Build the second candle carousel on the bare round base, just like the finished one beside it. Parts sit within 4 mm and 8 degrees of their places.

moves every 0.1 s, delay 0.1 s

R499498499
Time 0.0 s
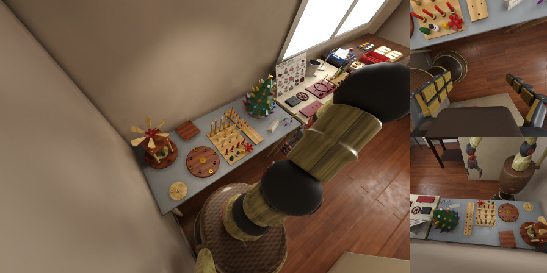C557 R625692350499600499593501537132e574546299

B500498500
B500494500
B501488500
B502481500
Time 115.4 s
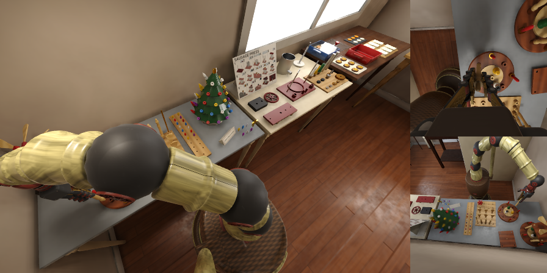C557 R378661283502600500447501585015e473551270

R501502500
hold
hold
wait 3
R502498500
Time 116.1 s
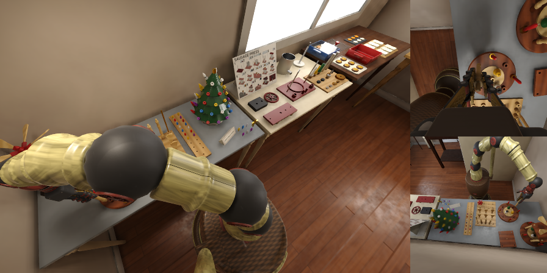C557 R378666283501600500447501585015e472552270

R504499501
R506499503
R506499503
R506499503500500499500
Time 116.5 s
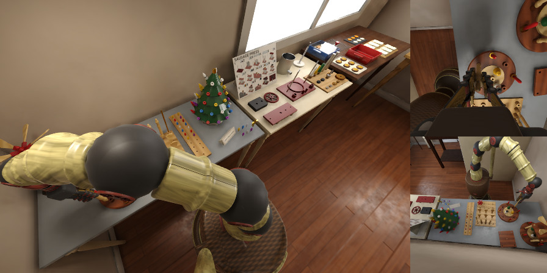C557 R379666284501600500447501585015e473551271

R506500503
R505501502
R503501501
R502501500
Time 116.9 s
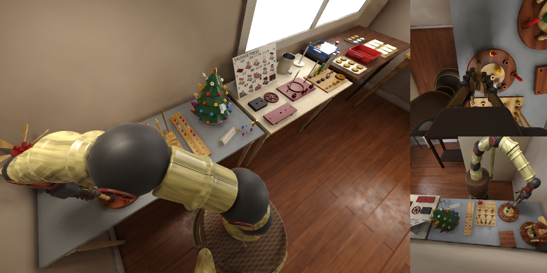C557 R381667285502600500447502585015e473551271

R501502500
R502503499
R502503499499500501500
R502503500
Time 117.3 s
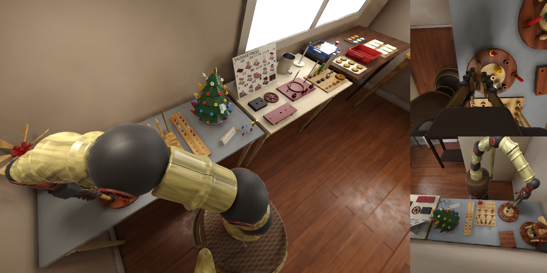C557 R381668285502600500447502585015e473552271

R502503500
R502503500
R502503500500500501500
R502503500
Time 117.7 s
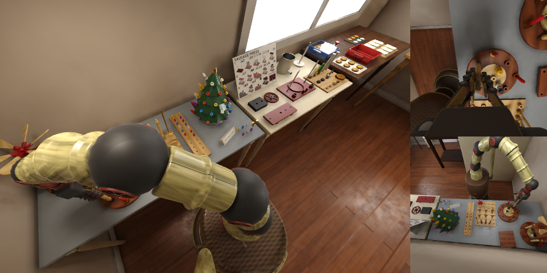C557 R381670285501600499447502585015e473552272

R502503500
R502503500
R503503500499500501500
R503502500
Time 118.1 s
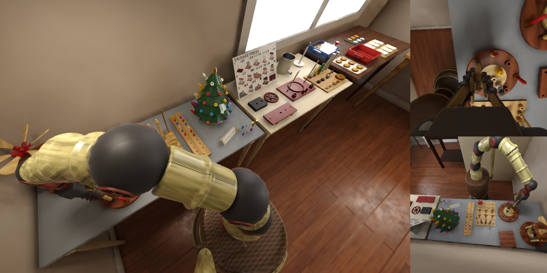C557 R381672285501600498447502585015e473552272

hold
R501498500
R501498499
hold
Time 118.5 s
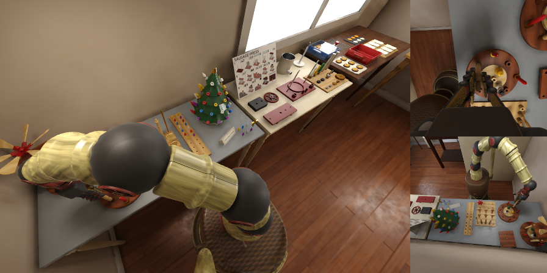C557 R381672286500600498447502585015e473552272

hold
hold
hold
R502498500500500500525
hold
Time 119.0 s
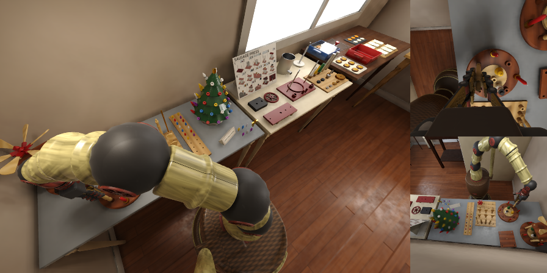C557 R381672285500600498447502585015e473552272

hold
hold
hold
R501498499
hold
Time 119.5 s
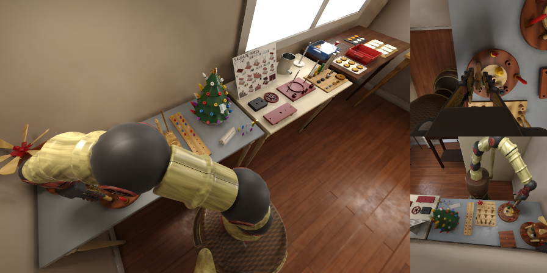C557 R382672286500600498447502585026e473552272

hold
hold
hold
R501494500
R501489500
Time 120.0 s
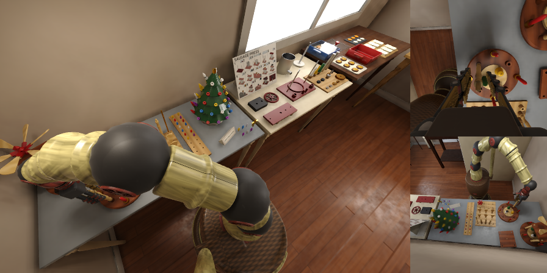C557 R381672285500600498447502585040e473552272

R502479500
R502471499
R501462499
R502457501
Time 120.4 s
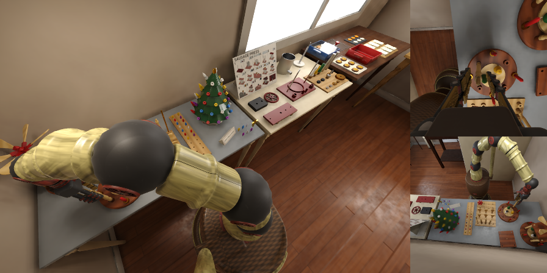C557 R382665285500600498447502585040e476550272

R504457507
R507460515
R511470526501500499500
R515480537
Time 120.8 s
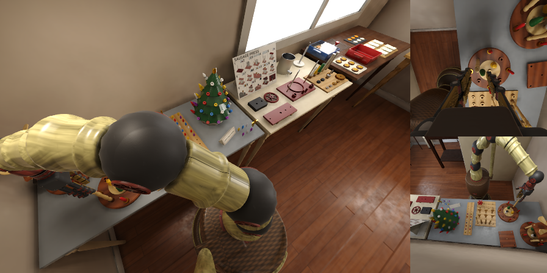C557 R382649288500600498447502585040e481545272

R519491547
R522498554
R523502557
R523502557501500499500
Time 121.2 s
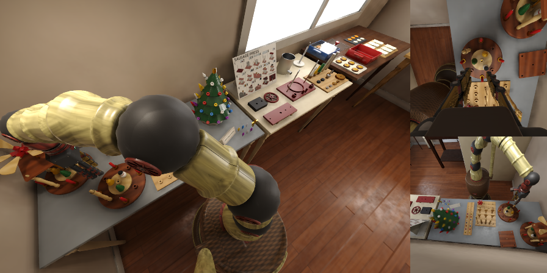C557 R388645303500600498447502585040e485543278

R523502557
R523502558
R524502559502500500500
R524502559
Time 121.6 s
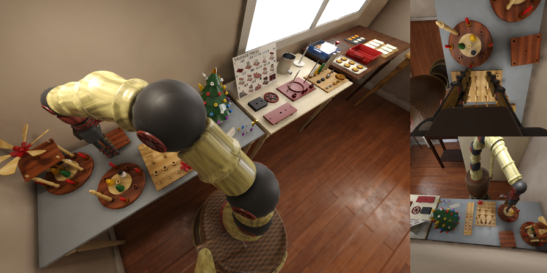C557 R398646329501600498447502585040e487544286

R524502559
R523503557
R520506550502500499500
R516508541
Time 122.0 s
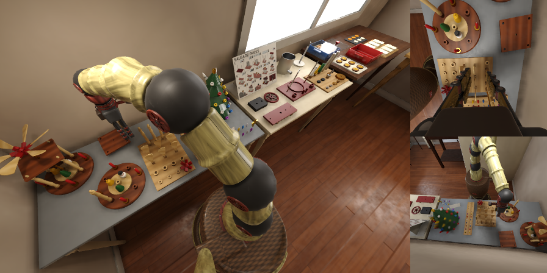C557 R407648353501600498447502585040e489546296

R512509529
R509508519
R506507509
R503505503
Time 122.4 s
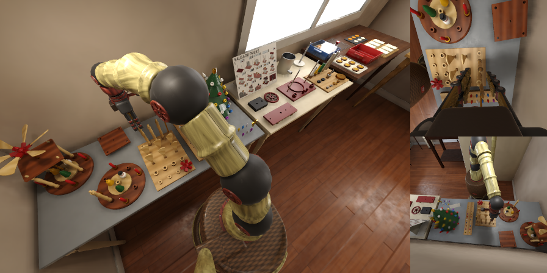C557 R412652366502600500447501585040e488549302

R501502500
hold
hold
hold
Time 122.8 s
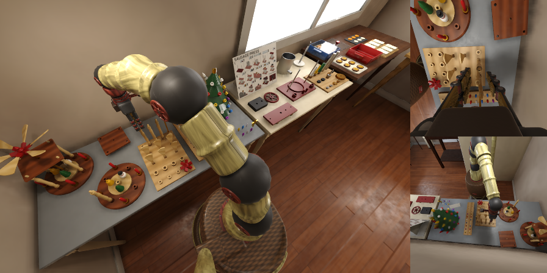C557 R413654367502600500447501585040e488550303

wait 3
R500500499
R498504499500500499500
R497511498500500498500
R496518498501500498500
R498525498
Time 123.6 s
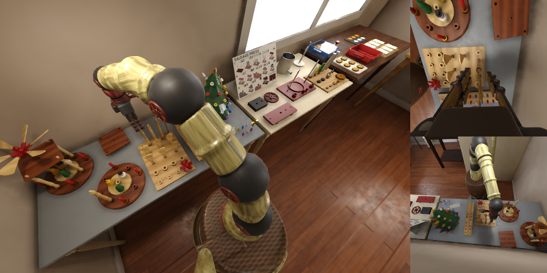C557 R412655367503600500447501585040e486551304

R501528499
R503529499500501500500
R504528500
R503521499500500500500
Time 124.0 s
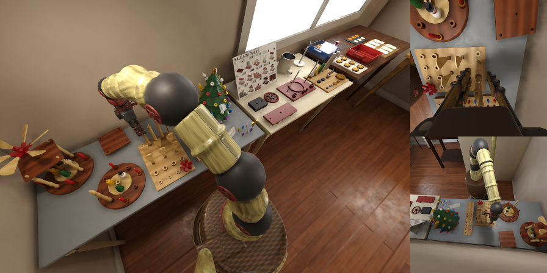C557 R411668367505600501447502585040e483555306

R502511499
R501503499
hold
hold
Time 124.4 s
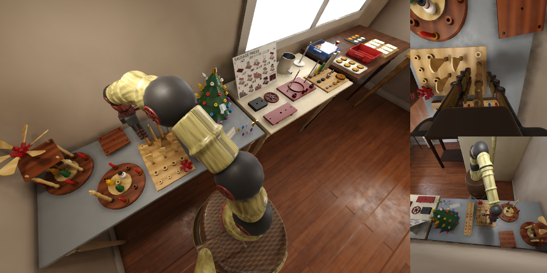C557 R412674367505600501447502585040e482557307

R501498500500500500460
hold
hold
R502498499
